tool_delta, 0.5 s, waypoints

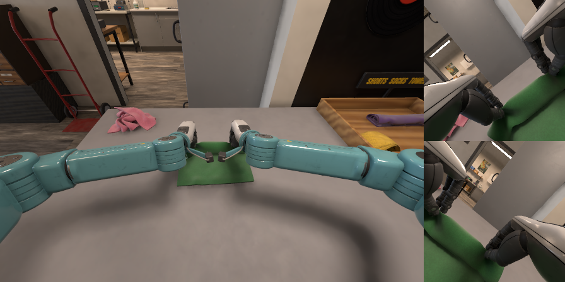R 76 404 438, -10 90 42, -3 -42 91, 0, tips 15 35 125, 21 47 125, 4 48 126. L -66 404 431, 9 90 42, 3 42 -91, 0, tips 16 -34 125, 22 -48 125, 3 -47 126. Base. Head 0 43. Camera 1283, 0 68 73, 100 0 0

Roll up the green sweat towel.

R501472488476500498500t504533485i497479489m501488493 L501527488524500502500t504465484i496522488m503511493 B500500500
